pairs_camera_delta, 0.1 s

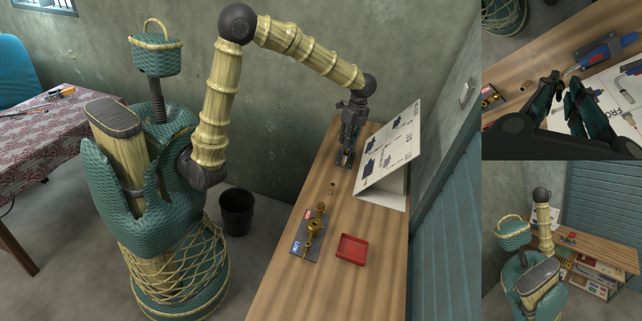R 419 -79 1174, 0 77 64, 94 -22 27, 19. Base. Camera 856, 0 -78 -63

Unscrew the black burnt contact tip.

position x=+5 y=+0 z=+1 rotation rx=-0.1 ry=+17.8 rz=+14.6
